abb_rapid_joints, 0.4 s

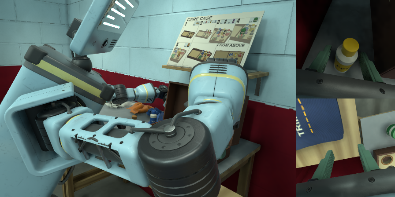R joints 135 66 -83 113 -77 105 -153, 446 -336 204, 1 1 -100, -39 92 0, 51. L joints 98 34 -44 34 -71 77 -81, 718 322 58, 33 -77 -54, -92 -39 0, 59. Torso joints 348. Base. Camera 104 -770 477, 33 91 -25, 94 -33 3
T_ROB_R: MoveAbsJ [135.0,65.7,-82.8,113.4,-76.6,105.3,-152.7], vmax, fine, tool0;
T_ROB_R: g_MoveTo 50.7;
T_ROB_L: MoveAbsJ [97.7,33.6,-44.0,34.5,-71.1,77.3,-81.0], vmax, fine, tool0;
T_ROB_L: g_MoveTo 59.0;
Set_torso [348.0];
Set_base [0.0,0.0,0.0];

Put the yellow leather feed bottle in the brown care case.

T_ROB_L: MoveAbsJ [97.7,33.6,-44.0,34.5,-71.2,77.2,-81.0], vmax, fine, tool0;
T_ROB_L: g_MoveTo 52.0;
Set_base [0.0,-0.1,0.0];
